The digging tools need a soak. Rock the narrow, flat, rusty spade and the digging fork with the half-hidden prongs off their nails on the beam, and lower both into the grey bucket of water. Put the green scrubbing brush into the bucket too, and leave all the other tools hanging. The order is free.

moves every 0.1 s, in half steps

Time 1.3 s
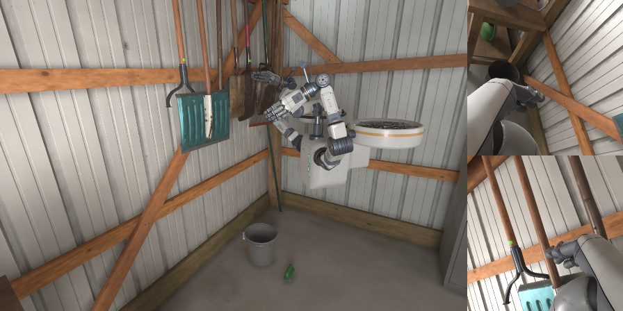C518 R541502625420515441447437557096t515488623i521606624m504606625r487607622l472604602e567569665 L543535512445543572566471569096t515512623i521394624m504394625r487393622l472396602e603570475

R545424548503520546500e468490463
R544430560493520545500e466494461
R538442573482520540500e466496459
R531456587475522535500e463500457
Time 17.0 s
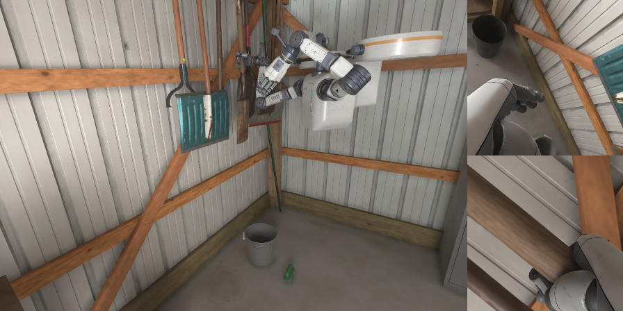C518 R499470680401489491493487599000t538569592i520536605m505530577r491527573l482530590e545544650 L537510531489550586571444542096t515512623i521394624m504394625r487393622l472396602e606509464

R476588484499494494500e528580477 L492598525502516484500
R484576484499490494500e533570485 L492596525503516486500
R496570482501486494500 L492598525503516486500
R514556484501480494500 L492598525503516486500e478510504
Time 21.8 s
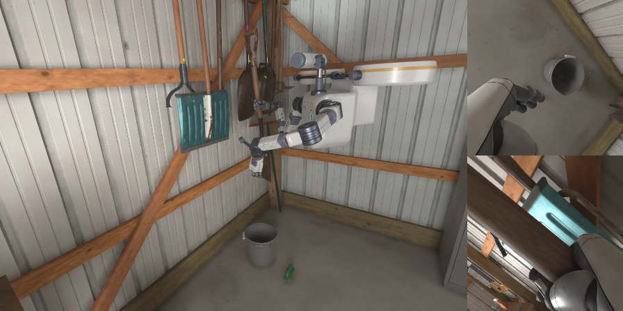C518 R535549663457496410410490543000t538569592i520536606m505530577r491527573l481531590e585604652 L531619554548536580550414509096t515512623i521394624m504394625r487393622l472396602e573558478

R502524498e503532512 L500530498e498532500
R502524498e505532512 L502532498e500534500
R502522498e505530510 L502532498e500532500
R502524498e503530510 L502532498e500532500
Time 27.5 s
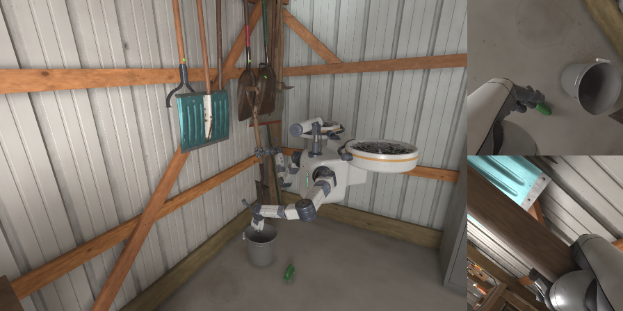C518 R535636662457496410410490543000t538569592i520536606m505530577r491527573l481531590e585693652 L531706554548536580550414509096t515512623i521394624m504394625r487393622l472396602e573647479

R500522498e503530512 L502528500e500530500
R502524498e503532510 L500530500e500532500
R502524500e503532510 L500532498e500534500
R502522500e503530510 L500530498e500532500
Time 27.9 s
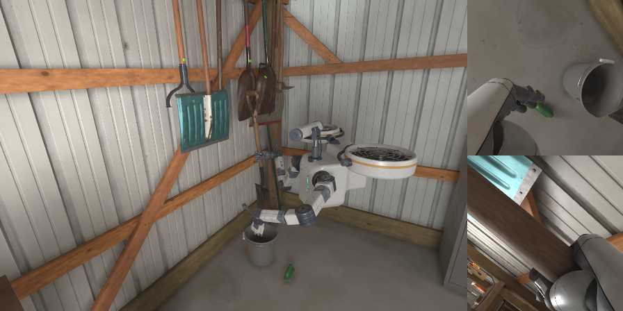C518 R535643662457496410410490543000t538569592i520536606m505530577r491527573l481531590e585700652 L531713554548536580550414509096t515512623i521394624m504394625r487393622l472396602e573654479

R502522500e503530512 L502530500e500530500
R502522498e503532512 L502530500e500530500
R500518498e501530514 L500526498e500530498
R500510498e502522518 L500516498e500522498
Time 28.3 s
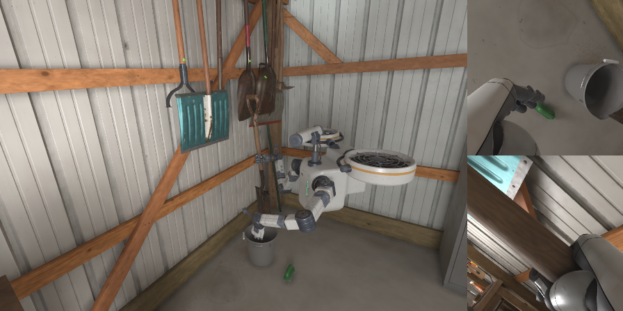C518 R535649662457496410410490543000t538569592i520536606m505530577r491527573l481531590e585706652 L531719554548536580550414509096t515512623i521394624m504394625r487393622l472396602e573660478

Re503514512 Le500510498
hold
hold
hold
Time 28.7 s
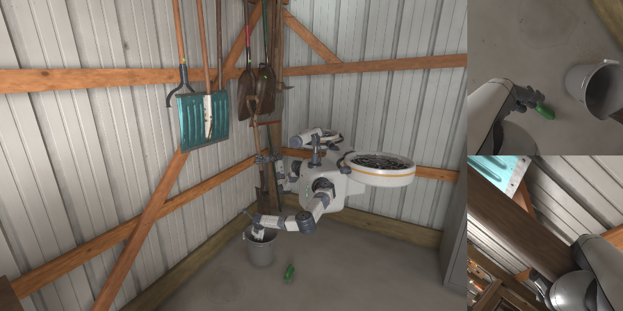C518 R535650662457496410410490543000t538569592i520536606m505530577r491527573l481531590e585708653 L531720554548536580550414509096t515512623i521394624m504394625r487393622l472396602e574662478

hold
R495514488
R486536477508500497500
R481552472
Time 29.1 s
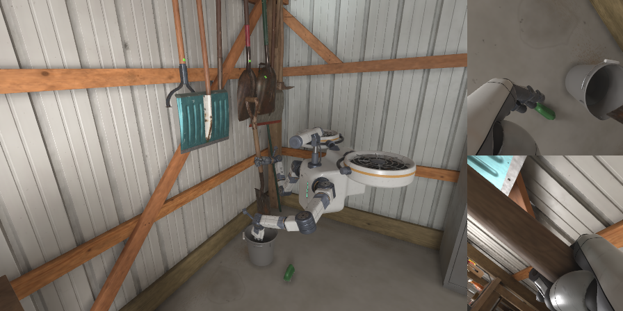C518 R534655660457497410410490543000t538569592i520536606m505530577r491527573l481531590e585710649 L531720554548536580550414509096t515512623i521394624m504394625r487393622l472396602e574662478

R481560472
R482568478508502497500e529530449
R482576484510502495500e542526460
R485578489511500491500e537518468
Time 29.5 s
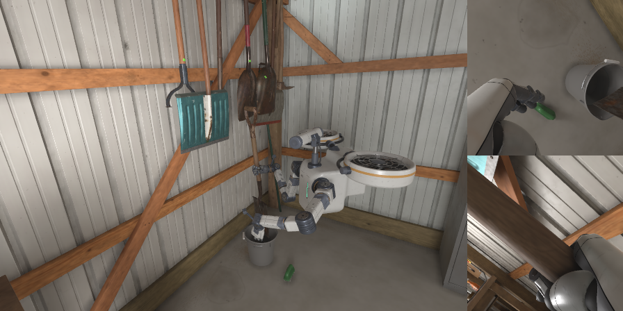C518 R529671655456496410411490544000t538569592i520536606m505530577r491527573l481531590e591716636 L531720554548536580550414509096t515512623i521394624m504394625r487393622l472396602e574662478

R487576489t503518480e523510470
R487574489511500491500e517508472
R485572491513500491500e516506478
R485574491511500491500e512504481
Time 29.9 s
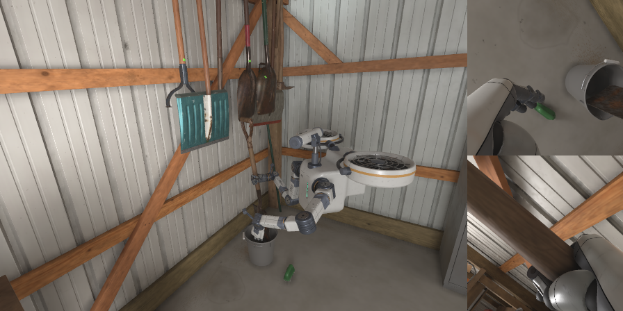C518 R526690653456500410410492544000t540569591i520537606m505530577r491527573l482530590e594717629 L531720554548536580550414509096t515512623i521394624m504394625r487393622l472396602e574662478

R485576489511500491500e512504483
R485576489513500491500e511504489
R485574491511500489500
R485570491511500489500
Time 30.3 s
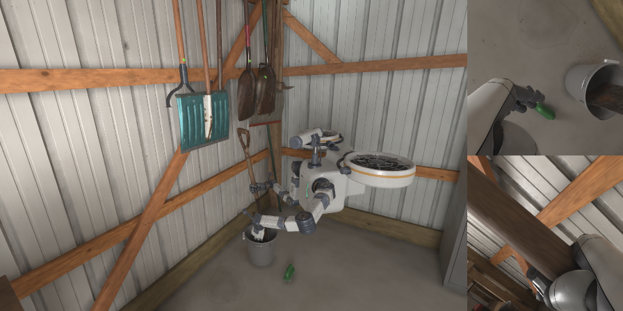C518 R522708651456502410410494543000t540568592i520537606m505530577r491527573l482531590e596718625 L531720554548536580550414509096t515512623i521394624m504394625r487393622l472396602e574662478

R483568490511498489500
R480564486513500489500
R476552486513500489500
R472544485511500487500
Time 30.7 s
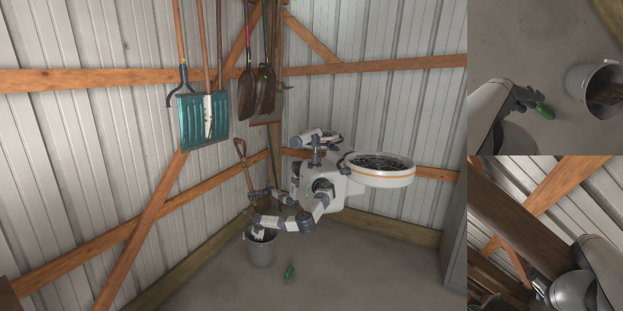C518 R518723647457506410410496542000t540567592i520537606m505530577r491527573l481531590e595718624 L531720554548536580550414509096t515512623i521394624m504394625r487393622l472396602e574662478

R470538485511500487500
R470536483513500487500t502521477
R470534483513502485500
R468534483511502485500
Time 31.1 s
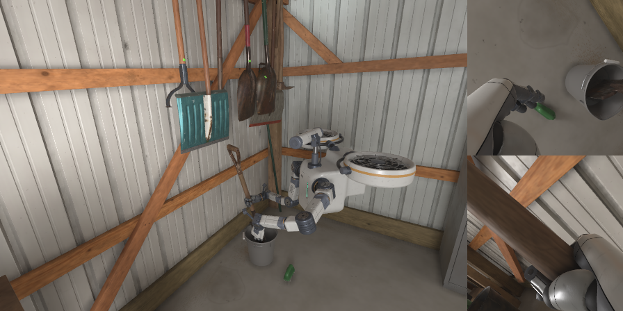C518 R511733644458512410409498542000t542567592i520538606m505530577r491527573l482531591e592718624 L531720554548536580550414509096t515512623i521394624m504394625r487393622l472396602e574662478

R466534483511502485500
R462534480510502483500t500522477
R457534476510502481500
R453530475510500481500
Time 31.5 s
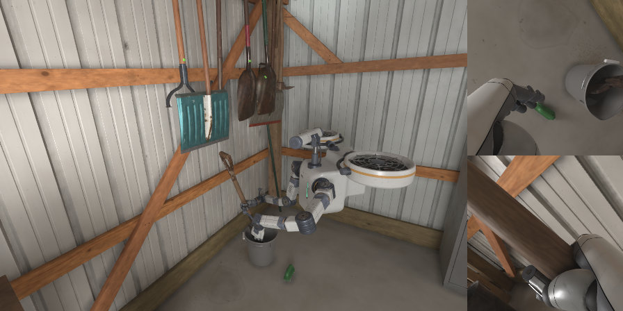C518 R503741639459517411409502542000t544566592i520538606m505530577r491527573l482531591e587717624 L531720554548536580550414509096t515512623i521394624m504394625r487393622l472396602e574662478

R447530473512502479500
R445526473512502479500
R445524471512502479500
R447524473512502479500
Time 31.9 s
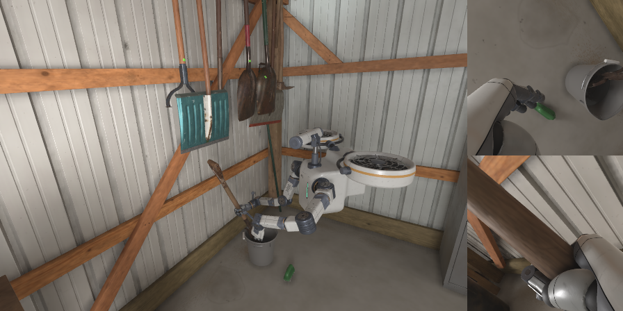C518 R491749633461525411409507542000t544565593i520538607m505530577r491527573l482531591e579715625 L531720554548536580550414509096t515512623i521394624m504394625r487393622l472396602e574662478

R455520476510504481500
R462516482510504481500
R468514485508502483500
R477510488507502487500
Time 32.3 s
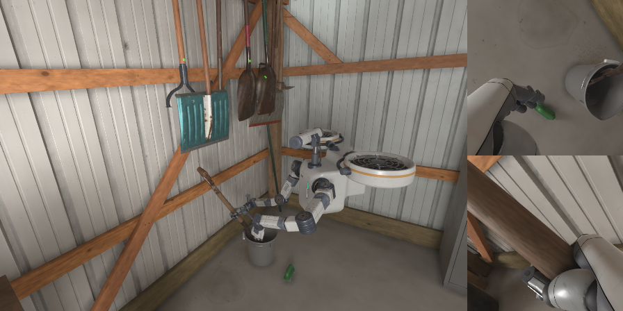C518 R483754628462531413410512543000t544564593i520538607m505530577r491527572l482531591e574712625 L531720554548536580550414509096t515512623i521394624m504394625r487393622l472396602e574662478

R483508492505500489500
R489502493
hold
hold
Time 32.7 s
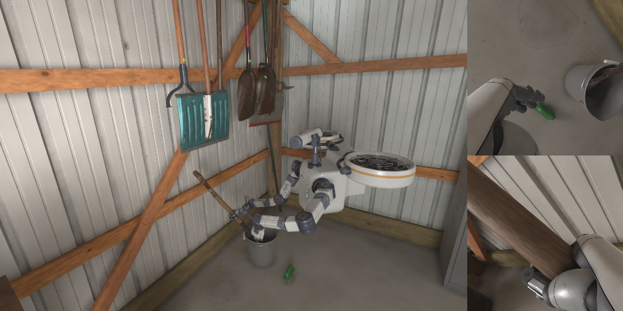C518 R481756627462534414411513544000t544564594i520539607m505530577r491527572l482531590e572712625 L531720554548536580550414509096t515512623i521394624m504394625r487393622l472396602e574662478

R500494500499498494500
hold
hold
R498498498490500499500t490513489i499492495r500501499
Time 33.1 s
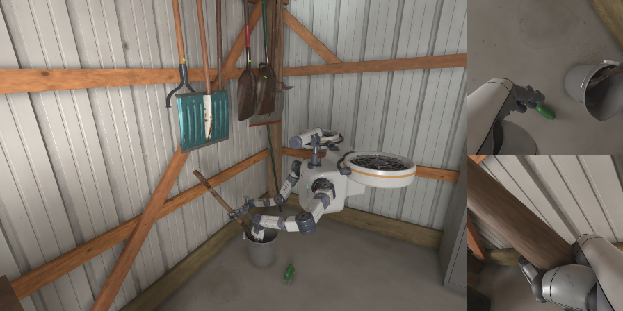C518 R481756627463536414411513544000t552571590i520536605m505530577r492526571l482530589e573712625 L531720554548536580550414509096t515512623i521394624m504394625r487393622l472396602e574662478

R498498498t495504497i500499499r500501500l500501500
Rt499499499i500502501m500501500r499501501l499502501
Rt502499500i500504502m500502502r499502501
Rt503499500i500505502m500503502r499504503l499502500
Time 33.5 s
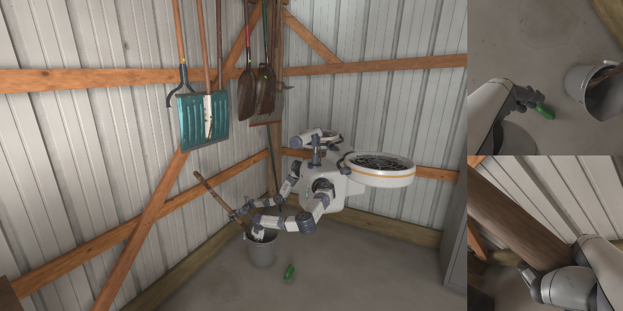C518 R481756627463532413411515544000t551566593i520539607m505530578r491526573l480531590e572711626 L531720554548536580550414509096t515512623i521394624m504394625r487393622l472396602e574662478

Rt495467524i502531515m500530534r497530535l494530517
Rt478432531i501556517m499559545r495572547l494569514
Rt463423522i498563509m499564537r496572538l495571505
Rt471455508i501530502m499535513r500539513l500535498 L500502500
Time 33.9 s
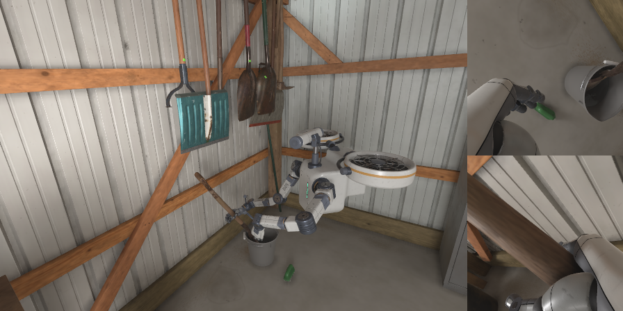C518 R480755627463531413411515543064t534508626i520593626m505582623r486587621l473592608e571711626 L531720553548536580550414509096t515512623i521394624m504394625r487393622l472396602e574662478

Rt488487499i501506500m500516502r501512500l500505498
Rt495502500m500505501l500498501
Rt496502500m500505501
Rm500503500r500502500l500501500
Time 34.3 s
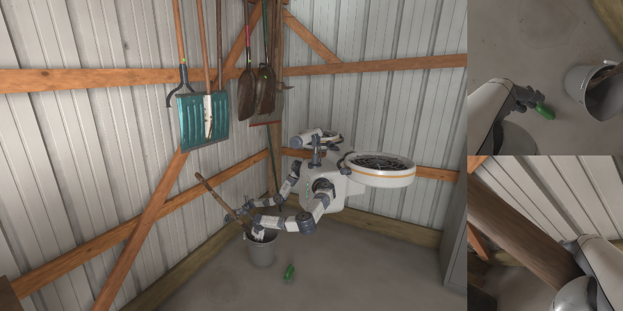C518 R481755627463532413411516543088t518495625i521599626m504597625r488598622l473599605e572711626 L531720553548536580550414509096t515512623i521394624m504394625r487393622l472396602e574662478

R500500502t498500500
Rl500501500
R500500502r500501500
R502498502t499500500
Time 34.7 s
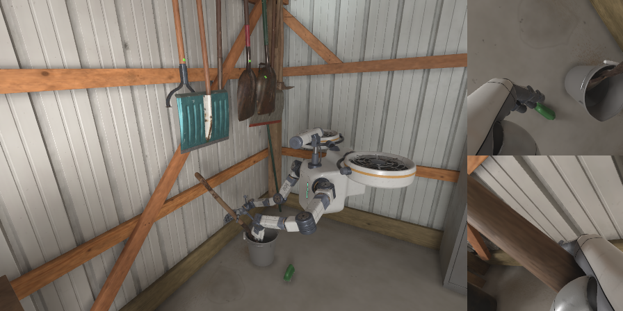C518 R481755627463532413411516543089t516495625i521599626m504599625r488599622l473599605e572711626 L531720553548536580550414509096t515512623i521394624m504394625r487393622l472396602e574662478

R502498504
hold
R500500502
hold
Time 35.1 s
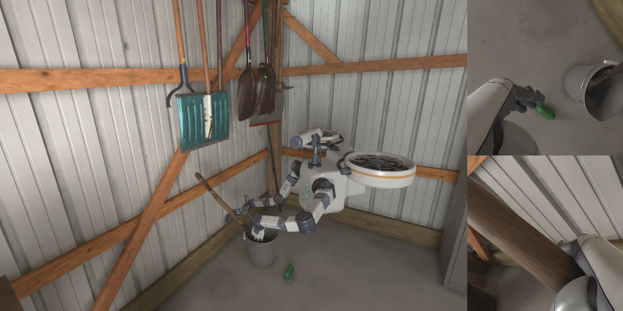C518 R481755628463532413411516543089t515495625i521599626m504599625r488600622l473599605e572711626 L531720553548536580550414509096t515512623i521394624m504394625r487393622l472396602e574662478

R500498502
hold
R502500504
R502500504
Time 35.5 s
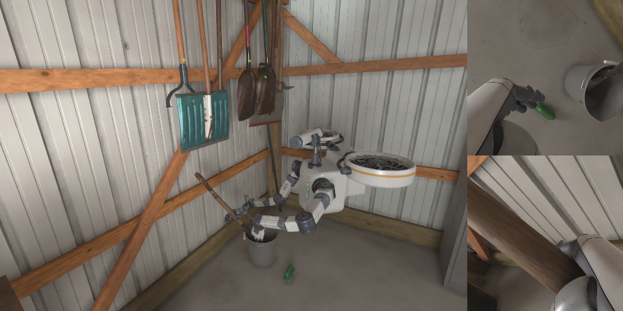C518 R481755628463532413411516543089t515495625i521599626m504599625r488600622l473599605e572711626 L531720553548536580550414509096t515512623i521394624m504394625r487393622l472396602e574662478

R503496510
R506494516
R510492521
R513492525
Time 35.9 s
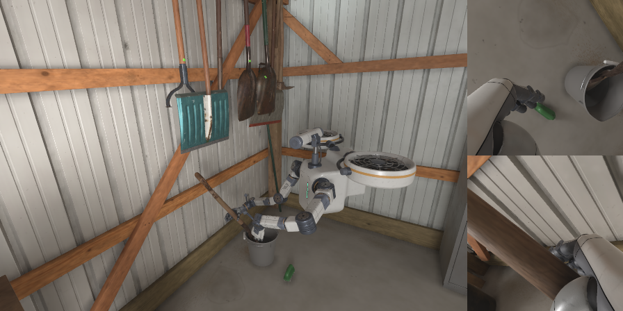C518 R483754631463532413411516543089t515495625i521599626m504599625r488600622l473599605e573712628 L531720553548536580550414509096t515512623i521394624m504394625r487393622l472396602e574662478

R513492527
R513490529
R515488533
R518484538
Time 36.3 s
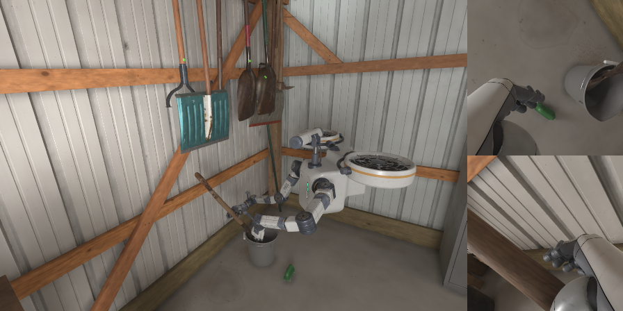C518 R486752638463532413411516544089t515495625i521599626m504599625r488600622l473599605e574712631 L531720553548536580550414509096t515512623i521394624m504394625r487393622l472396602e574662478

R521470544500502502500
R521452550499506506500e513504507
R521432548497510510500e516506494
R522420542497512512500e519510488
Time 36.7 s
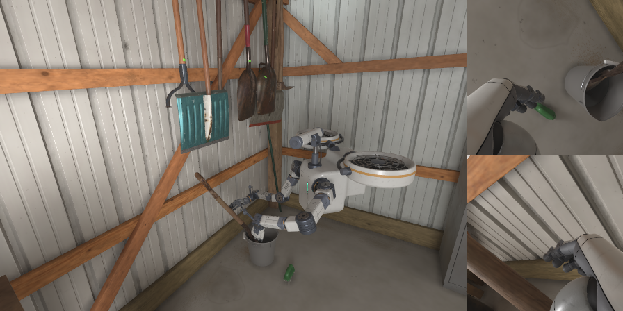C518 R490741649457529414413512548089t515495625i521599626m504599625r488600622l473599605e578713632 L531720553548536580550414509096t515512623i521394624m504394625r487393622l472396602e574662478

R520410542497514512500
R518410540497516512500
R512444523497510508500
hold
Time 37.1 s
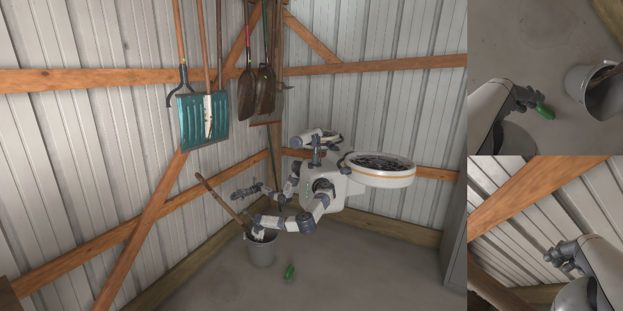C518 R493724657447525419418507556089t515495625i521599626m504599625r488600622l473599605e581715630 L531720553548536580550414509096t515512623i521394624m504394625r487393622l472396602e574662478

hold
hold
R508458519499508506500
R516418537497514512500
